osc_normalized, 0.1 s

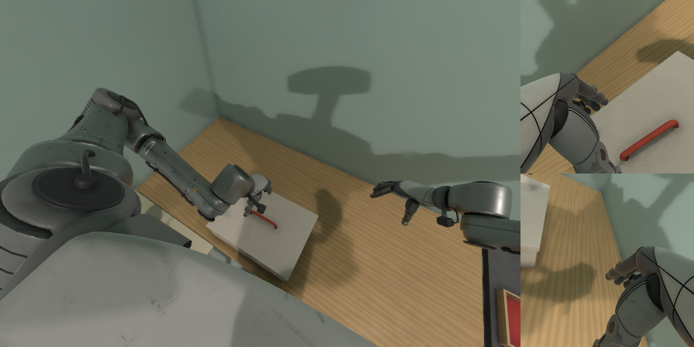R 580 -209 211, -7 4 -100, 57 82 0, 104, tips 9 -10 133, 25 109 136, 7 112 136, -11 113 131. L 398 190 201, -12 2 -99, -99 10 12, 104, tips 9 10 133, 25 -112 135, 6 -113 136, -12 -113 131. Base. Head 28 54. Camera 121 34 812, 52 28 -81, 47 -88 0

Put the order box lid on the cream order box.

[-0.016, -0.020, 0.008, -0.001, -0.001, -0.024, -1.00, 0.000, 0.000, 0.000, 0.000, 0.000, 0.000, 0.000, 0.000, 0.000, 0.000, 0.000, 0.000, 0.049, 0.127, 0.032, 0.003, -0.020, 0.012, -0.99, 0.000, 0.000, 0.000, 0.000, 0.000, 0.000, 0.000, 0.000, 0.000, 0.000, 0.000, 0.000, 0.000, 0.000, 0.000, 0.000, 0.000]
